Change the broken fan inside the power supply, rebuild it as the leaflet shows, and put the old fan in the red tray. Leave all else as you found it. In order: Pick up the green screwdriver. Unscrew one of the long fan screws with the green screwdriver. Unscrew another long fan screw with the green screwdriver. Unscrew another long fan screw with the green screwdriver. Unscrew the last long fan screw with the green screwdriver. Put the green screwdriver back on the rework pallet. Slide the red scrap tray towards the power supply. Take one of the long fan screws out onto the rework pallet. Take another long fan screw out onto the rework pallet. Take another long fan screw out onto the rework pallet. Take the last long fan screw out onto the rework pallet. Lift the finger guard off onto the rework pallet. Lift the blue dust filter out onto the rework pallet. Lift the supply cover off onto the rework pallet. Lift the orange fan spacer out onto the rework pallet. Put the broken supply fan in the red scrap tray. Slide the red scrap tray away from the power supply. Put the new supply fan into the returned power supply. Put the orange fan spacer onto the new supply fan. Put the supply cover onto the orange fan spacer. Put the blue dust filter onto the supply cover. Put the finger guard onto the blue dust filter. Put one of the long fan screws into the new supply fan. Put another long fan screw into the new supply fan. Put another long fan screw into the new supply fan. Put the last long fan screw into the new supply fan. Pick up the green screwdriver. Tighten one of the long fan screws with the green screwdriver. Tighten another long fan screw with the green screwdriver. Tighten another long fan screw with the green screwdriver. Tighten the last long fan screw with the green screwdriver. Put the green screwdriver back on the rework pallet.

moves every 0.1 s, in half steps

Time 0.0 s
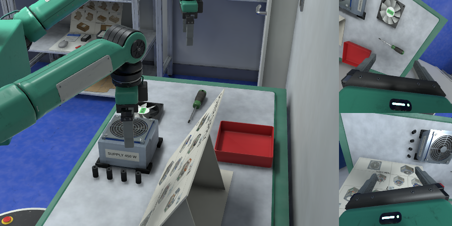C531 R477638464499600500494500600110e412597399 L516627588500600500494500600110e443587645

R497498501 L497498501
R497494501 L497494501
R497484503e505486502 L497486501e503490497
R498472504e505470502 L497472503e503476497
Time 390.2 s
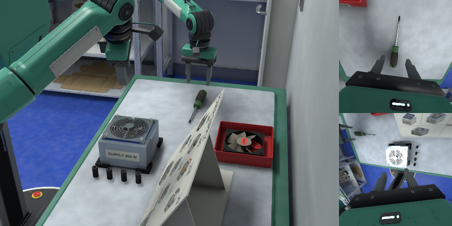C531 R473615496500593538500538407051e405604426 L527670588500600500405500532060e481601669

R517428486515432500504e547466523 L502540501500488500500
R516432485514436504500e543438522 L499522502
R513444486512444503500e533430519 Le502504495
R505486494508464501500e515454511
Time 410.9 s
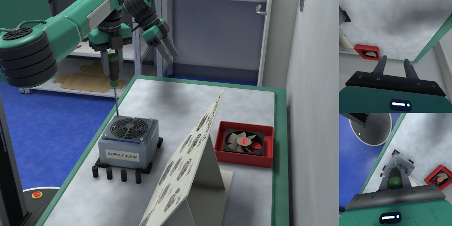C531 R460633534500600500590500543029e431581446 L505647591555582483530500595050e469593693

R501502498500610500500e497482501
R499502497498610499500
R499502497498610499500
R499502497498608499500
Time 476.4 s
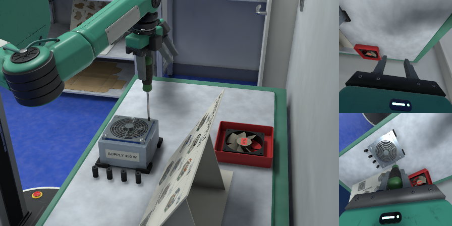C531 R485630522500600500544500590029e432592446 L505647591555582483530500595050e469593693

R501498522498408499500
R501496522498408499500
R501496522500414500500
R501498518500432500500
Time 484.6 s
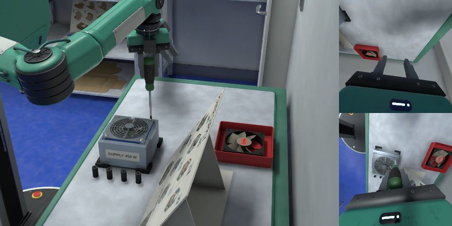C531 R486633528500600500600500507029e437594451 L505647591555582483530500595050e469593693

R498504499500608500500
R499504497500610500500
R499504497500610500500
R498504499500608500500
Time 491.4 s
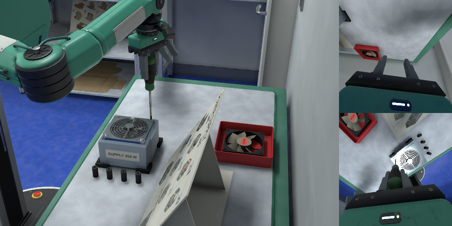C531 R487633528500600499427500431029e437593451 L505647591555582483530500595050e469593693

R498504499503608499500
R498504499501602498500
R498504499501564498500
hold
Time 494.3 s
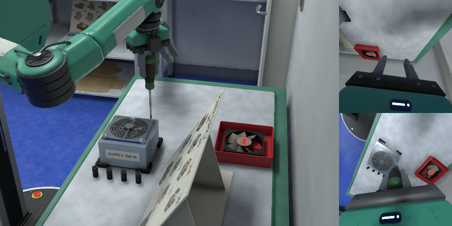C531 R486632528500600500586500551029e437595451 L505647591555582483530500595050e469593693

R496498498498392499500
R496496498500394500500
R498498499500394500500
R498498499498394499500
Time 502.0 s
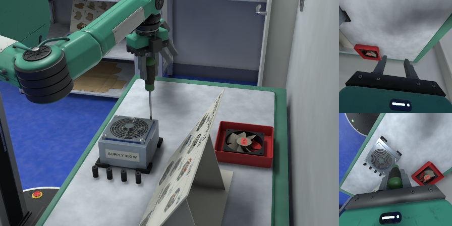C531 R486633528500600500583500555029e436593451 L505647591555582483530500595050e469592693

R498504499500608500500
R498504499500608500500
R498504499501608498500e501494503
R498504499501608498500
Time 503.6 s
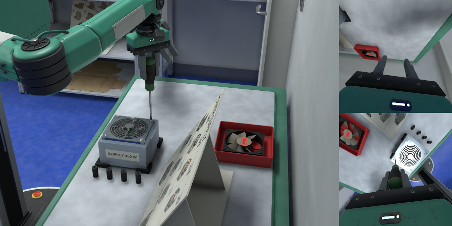C531 R487634528500600499410500457029e436588451 L505647591555582483530500595050e469592693

R499504497503562499500
R500504500500522500500
R500504500500504500500
hold
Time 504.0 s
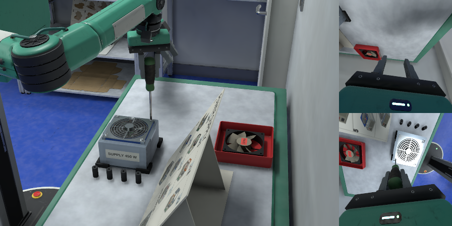C531 R487634528500600499401499483029e436587451 L505647591555582483530500595050e469593693

R498502499
R498496499
R498490499501492498500
R497490501501454498500
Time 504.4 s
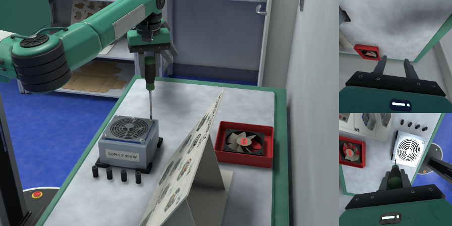C531 R487633528500600500403500476029e436587451 L505647591555582483530500595050e469593693

R496494500499414497500
R496496498498398499500
R496498498499394502500
R497498501500392500500
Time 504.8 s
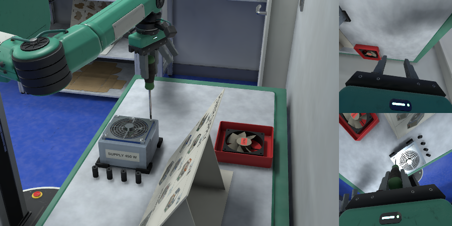C531 R487633528500600500447500415029e436588451 L505647591555582483530500595050e469593693

R497498501498392499500
R496498498498392499500
R496498498500394500500
R496498498500394500500
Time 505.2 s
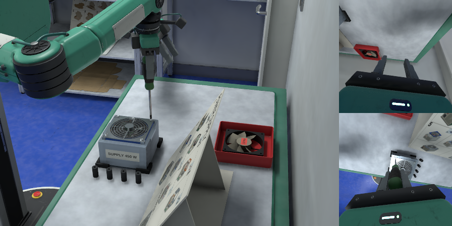C531 R486632528500600500526500403029e436590451 L505647591555582483530500595050e469593693

R498498499500394500500
R497498501500392500500
R496498500498394499500e503500503
R496498498498394499500
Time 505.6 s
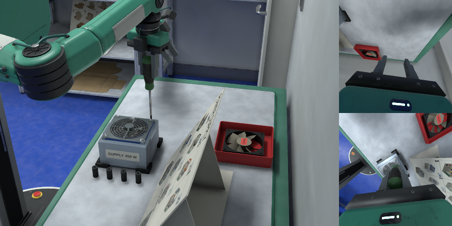C531 R486632528500600499588499453029e436591451 L505647591555582483530500595050e469592693

R496498498500392500500
R496498498500392500500
R498498499500392500500
R498498499498394499500
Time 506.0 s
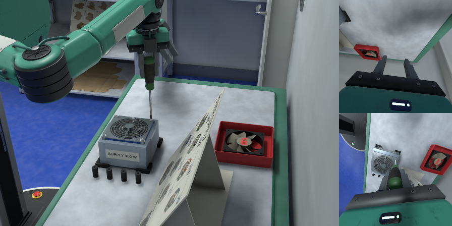C531 R486632528500600500594500533029e436592451 L505647591555582483530500595050e469592693

R498498499498394499500
R497498501500394500500
R498498499500394500500
R496498498498394499500
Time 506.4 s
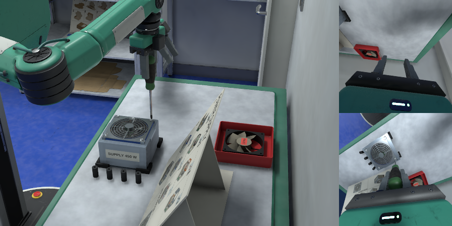C531 R487632528500600500541500591029e436593451 L505647591555582483530500595050e469592693

R496498498498392499500
R497498501497392501500e503498503
R497498501497400501500
R498498499500438500500
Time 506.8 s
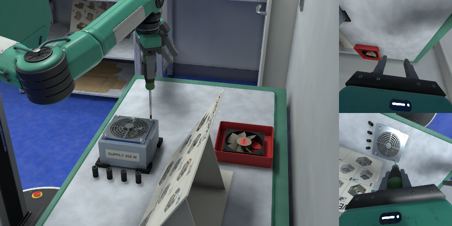C531 R486632528500600500467500594029e437593451 L505647591555582483530500595050e469592693

hold
hold
hold
R497504501
R497508501500506500500
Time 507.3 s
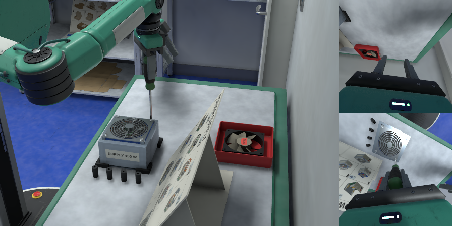C531 R486633528500600500464500593029e436594451 L505647591555582483530500595050e469592693

R498508499500544500500
R496506498501586498500
R496506498501604498500
R498504499500608500500
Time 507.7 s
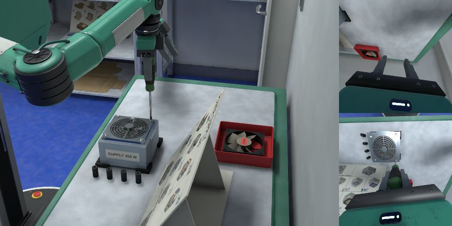C531 R486634528500600500516500599029e436594451 L505647591555582483530500595050e469592693

R498504499500610500500
R498504499500610500500e500496500
R498504499501608498500
R498504499501604498500
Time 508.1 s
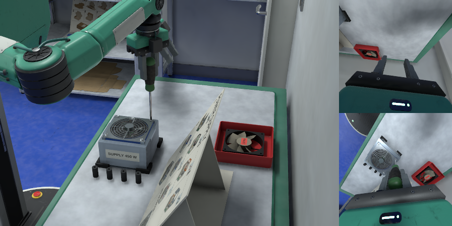C531 R486634528500600500584500555029e436593451 L505647591555582483530500595050e469592693

R499504497500590500500
R499504497500576500500
R498504499501568498500
R498504499501566498500
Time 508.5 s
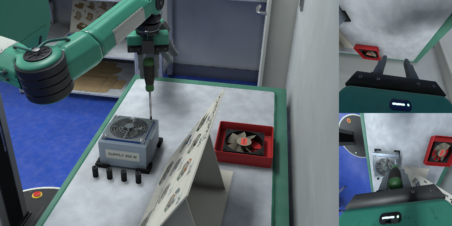C531 R486634528500600500600500497029e436593451 L505647591555582483530500595050e469592693

R498504499500566500500
R498504499500568500500
R498504499500568500500e500496500
R498504499500566500500
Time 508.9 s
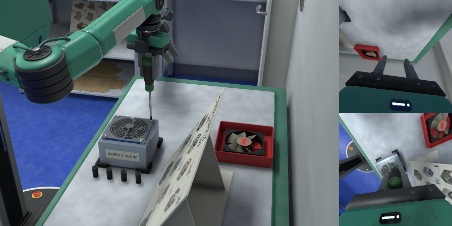C531 R486634528500600500589500455029e436592451 L505647591555582483530500595050e469592693

R498504499500566500500
R498504499500566500500
R498504499500568500500
R498504499501566498500
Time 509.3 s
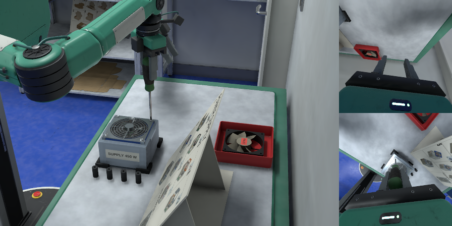C531 R487634528500600500551500414029e437592451 L505647591555582483530500595050e469592693

R498504499501568498500
R498504499500564500500
R498504499500550500500
R498504499500534500500
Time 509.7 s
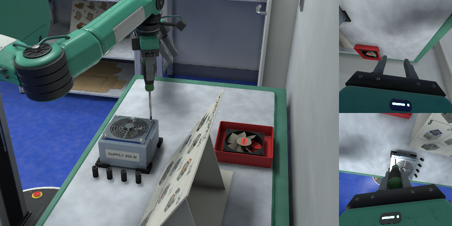C531 R487634528500600500510500400029e437592451 L505647591555582483530500595050e469592693

R498504499500526500500
R498498499500492500500
hold
hold
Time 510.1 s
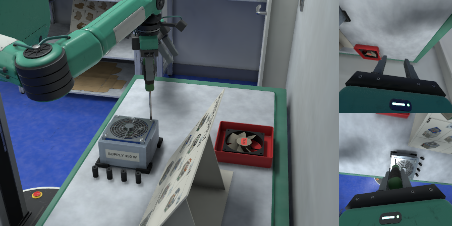C531 R487634528500600500509500400029e437592451 L505647591555582483530500595050e469592693

hold
hold
R496500498501512498500
R496500498501524498500
R496502498501528498500
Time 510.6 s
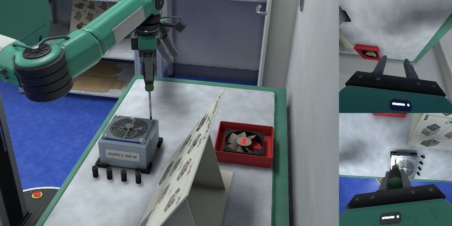C531 R486634528500600500500500400029e436592451 L505647591555582483530500595050e469592693

R498502499500526500500
R498502499500518500500
hold
hold
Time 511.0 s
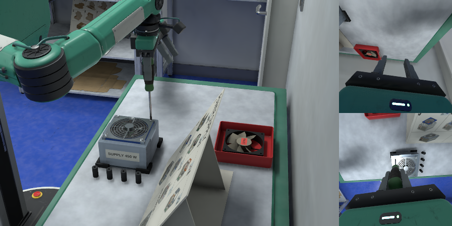C531 R486634528501600500489500401029e436592451 L505647591555582483530500595050e469592693

R498502499500496500500
R498500499500492500500
R498490499500494500500
R498482499
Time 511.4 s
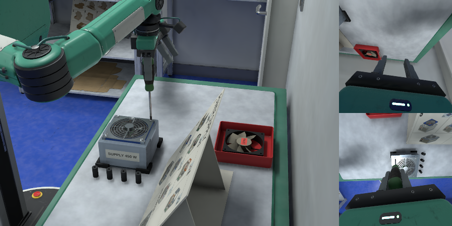C531 R487633528500600500492500400029e436592451 L505647591555582483530500595050e469592693

R496484498500498500500
R496492500
hold
hold
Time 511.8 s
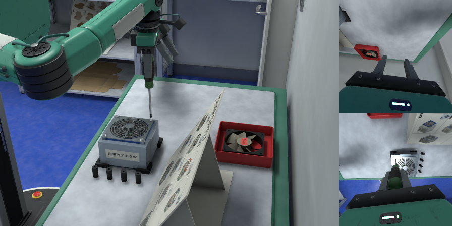C531 R486631528500600500493500400029e436591451 L505647591555582483530500595050e469592693

R492498494500476500500
R483498490500450500500
R474496484500428500500
R471496481498414499500
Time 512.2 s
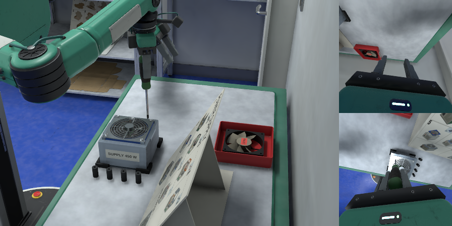C531 R484631526500600500527500404029e434591449 L505647591555582482530500595050e469592693

R469498482500408500500
R469498482500404500500
R469496482500406500500
R470496480498406499500
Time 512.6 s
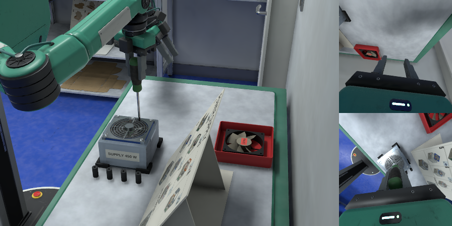C531 R477631522500600500583500445029e430593444 L505647591555582483530500595050e469592693

R470496480498404499500e481500483
R469498482498406499500e479500479
R469498482500404500500
R470498480499404502500
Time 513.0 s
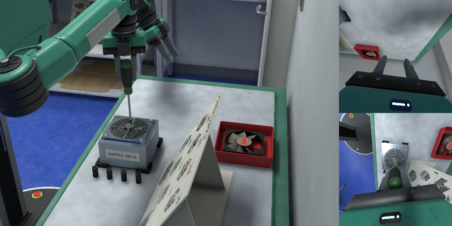C531 R472631518501600500600499505029e425594439 L505647591555582482530500595050e469592693

R471498481497404501500
R471496482498406499500
R469496482498406499500
R469496482499404502500
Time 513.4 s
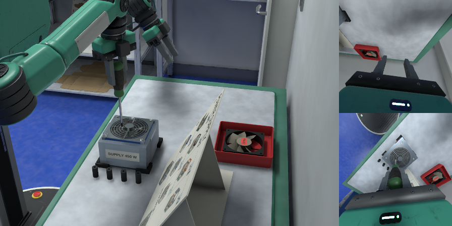C531 R465630513501600500564499577029e420596435 L505647591555582483530500595050e469592693

R469496482499404502500e476502480
R471498482498406499500
R471498482498408499500e473486481 Le502502496
R472498483498412499500e472476483
